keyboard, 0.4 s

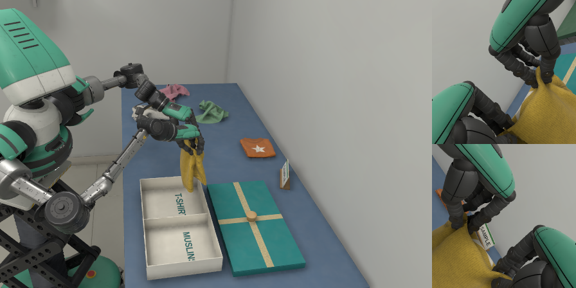R -31 704 1103, 34 93 16, 68 -36 64, 1, tips 16 38 125, 22 53 127, 4 54 125, -13 47 121, -28 49 109. L -51 704 1192, 36 93 1, -88 34 33, 2, tips 16 -37 124, 22 -54 127, 3 -54 126, -12 -43 119, -27 -49 109. Base. Camera 990, 4 52 85, 100 -7 0

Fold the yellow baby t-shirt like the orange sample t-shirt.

R> d1 r3 x1 L> d1 r2 x2
